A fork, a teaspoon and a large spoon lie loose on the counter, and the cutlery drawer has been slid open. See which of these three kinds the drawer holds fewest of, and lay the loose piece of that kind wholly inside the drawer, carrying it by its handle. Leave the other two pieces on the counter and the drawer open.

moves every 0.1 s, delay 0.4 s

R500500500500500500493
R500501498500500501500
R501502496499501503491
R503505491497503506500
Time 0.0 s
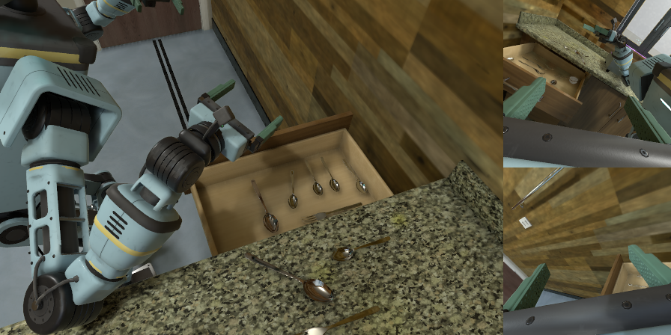C553 R499618382561510579575523438110e416656299 L436629488543510410416469456110e353672541

R504508486496504509493
R505511482495505512500
R506513479494507514494
R506513476493508514500
R506513476493509514493
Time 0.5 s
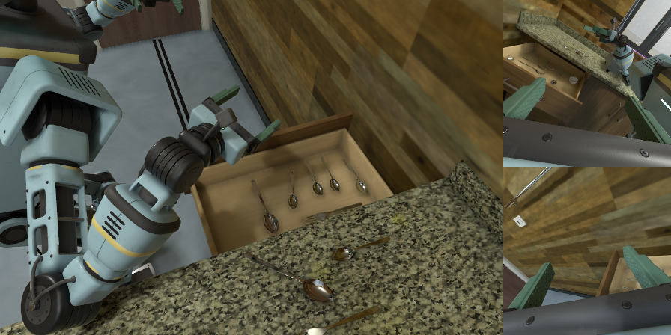C553 R500620379562516576572526436090e416655299 L436629488543510410416469456110e353672541

R506514476493510514500
R506515476493510514493
R507514476493511513500
R506515476493512512494
R506515476493512511500e499486496
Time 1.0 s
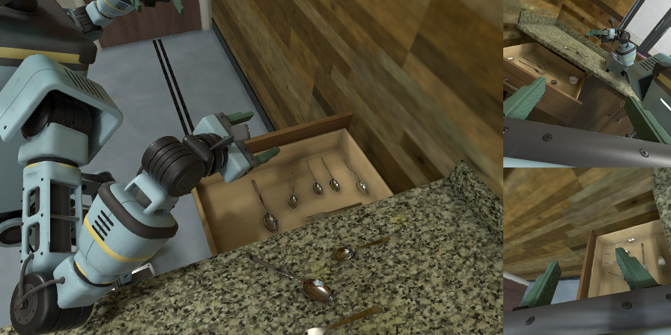C553 R503626366565541564554535423077e415649297 L436629488543510410416469456110e353672541

R506515476493513511493
R506515476493514510500
R506515476493514509493
R506516476493514509500
R506516476493515508494
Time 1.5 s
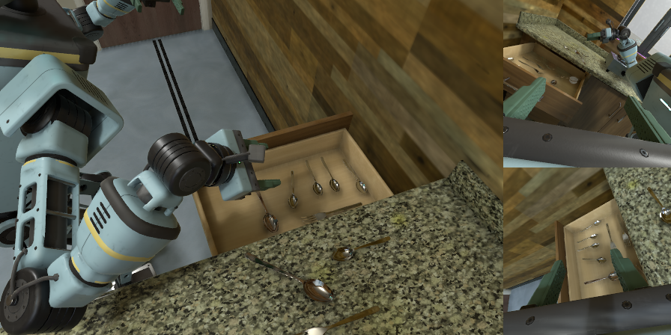C553 R506635353564563543527534410057e415642295 L436629488543510410416469456110e353673541

R505517477492515507500
R505517477492515506496
R505517477492516505500
R506518478492516504500
R506519479492516503500
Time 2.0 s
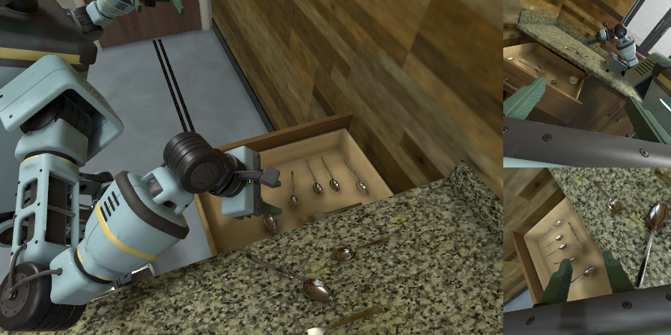C553 R509643340561578517496524403044e417636294 L436629488543510410416469456110e353673541

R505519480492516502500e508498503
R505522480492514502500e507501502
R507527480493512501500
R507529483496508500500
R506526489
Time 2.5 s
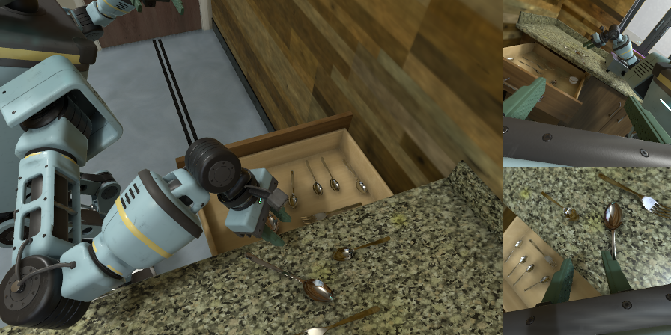C553 R512653327554583487465508407040e420632294 L436629488543510410416469456110e353673541

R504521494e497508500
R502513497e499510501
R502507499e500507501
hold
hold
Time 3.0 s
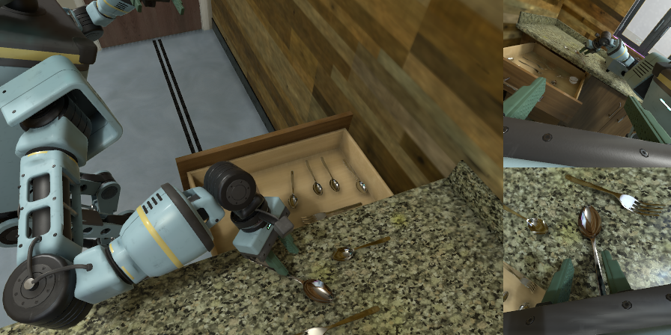C553 R515667319550582472451500413040e422633295 L436629488543510410416469456110e353673541

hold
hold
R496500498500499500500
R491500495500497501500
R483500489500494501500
